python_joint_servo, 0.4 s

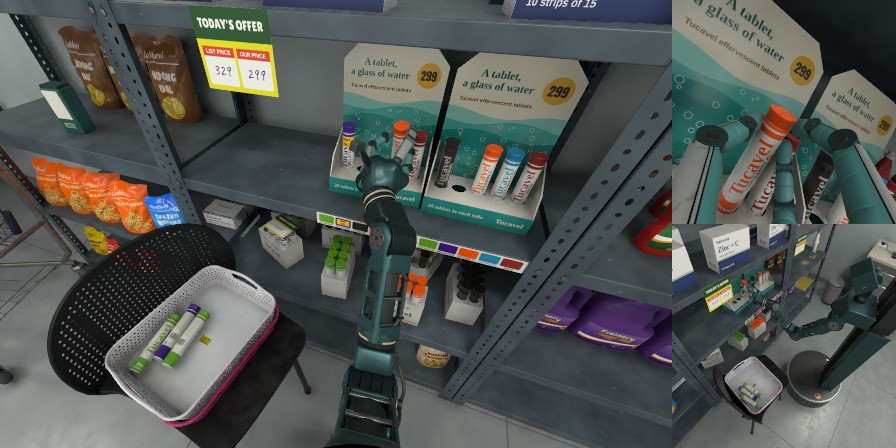R joints 4 31 109 39 -39 52, 709 -38 564, 88 -34 34, -35 -93 -1, 26, tips 0 -33 158, 15 8 154, -12 7 152. Torso joints 310. Base. Head 9 43. Camera 112 13 851, 73 12 -68, 16 -99 0
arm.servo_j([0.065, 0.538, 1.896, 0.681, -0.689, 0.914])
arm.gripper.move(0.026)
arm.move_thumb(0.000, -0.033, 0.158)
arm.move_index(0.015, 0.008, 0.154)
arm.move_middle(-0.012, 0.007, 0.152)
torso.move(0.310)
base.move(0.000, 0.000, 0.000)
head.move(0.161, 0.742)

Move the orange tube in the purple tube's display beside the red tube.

arm.servo_j([0.066, 0.554, 1.868, 0.631, -0.740, 0.992])
arm.gripper.move(0.012)
arm.move_thumb(0.000, -0.025, 0.156)
arm.move_index(0.015, 0.009, 0.154)
arm.move_middle(-0.008, 0.005, 0.151)
